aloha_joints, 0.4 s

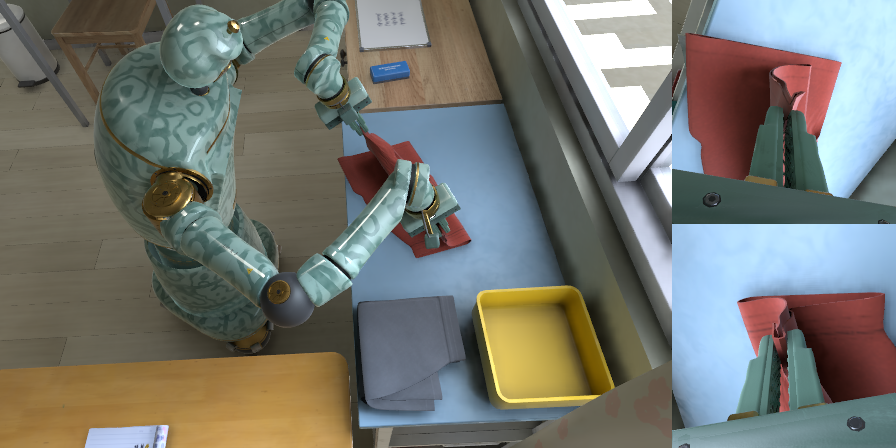R joints 115 45 -79 93 110 -98 -33, 690 -226 865, 40 12 -91, -85 -33 -42, 8. L joints 134 13 -85 108 135 -128 69, 523 19 923, 40 13 -91, 86 30 42, 4. Torso joints 101. Base. Camera 530 -755 1695, -6 55 -83, 100 2 -6
[2.336, 0.219, -1.489, 1.883, 2.356, -2.228, 1.197, 0.04, 2.006, 0.781, -1.375, 1.617, 1.912, -1.710, -0.573, 0.07, 0.101, 0.000, 0.000, 0.000]

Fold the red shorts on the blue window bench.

[2.323, 0.191, -1.545, 1.977, 2.286, -2.183, 1.300, 0.01, 1.961, 0.834, -1.363, 1.700, 1.846, -1.649, -0.573, 0.05, 0.101, 0.000, 0.000, 0.000]
